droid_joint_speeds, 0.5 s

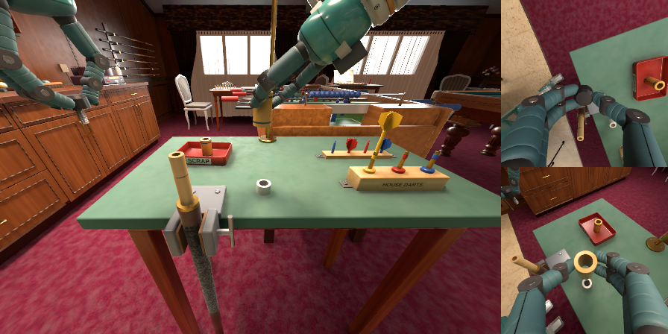R joints 62 63 -40 128 62 -60 116, 483 -76 192, 49 56 -67, 76 -65 1, 24, tips 0 -20 145, 12 20 146, -12 21 146. L joints 93 65 -63 104 -84 96 32, 473 193 200, 1 -1 -100, 88 -48 1, 18, tips 0 19 144, 12 -17 145, -12 -15 145. Torso joints 458. Base. Head -8 30. Camera 196 -13 229, 86 -12 -49, -14 -99 0

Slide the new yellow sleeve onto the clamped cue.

[0.23, -0.32, -0.14, 0.12, 0.06, -0.16, -0.01, 0.93, 0.000, 0.000, 0.000, 0.000, 0.000, 0.000, 0.000, 0.000, 0.000, 0.00, 0.00, 0.00, 0.00, 0.00, 0.00, 0.00, 0.98, 0.000, 0.000, 0.000, 0.000, 0.000, 0.000, 0.000, 0.000, 0.000, 0.000, 0.000, 0.000, 0.000, 0.00, 0.00]
